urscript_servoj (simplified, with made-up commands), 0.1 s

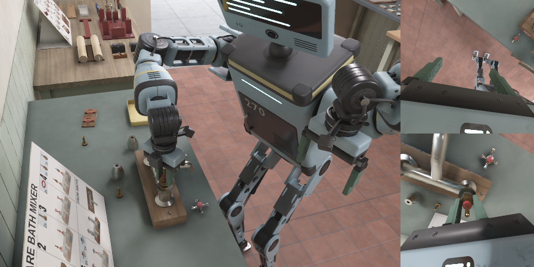R joints 129 9 -104 81 -74 81 54, 519 -1 133, -1 0 -100, -26 97 0, 27. L joints 25 123 28 118 132 -95 39, 339 352 343, 0 0 -100, 0 -100 0, 110. Torso joints 419. Base. Camera 900 587 850, -51 -60 -62, -79 62 5
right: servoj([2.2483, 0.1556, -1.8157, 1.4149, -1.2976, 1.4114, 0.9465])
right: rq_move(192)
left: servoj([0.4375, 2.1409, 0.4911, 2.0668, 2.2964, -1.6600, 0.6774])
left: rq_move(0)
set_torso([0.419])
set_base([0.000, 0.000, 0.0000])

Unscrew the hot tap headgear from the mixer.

right: servoj([2.2184, 0.1648, -1.7742, 1.4157, -1.3313, 1.4381, 0.4946])
right: rq_move(255)
left: servoj([0.4361, 2.1412, 0.4906, 2.0671, 2.2962, -1.6588, 0.6776])
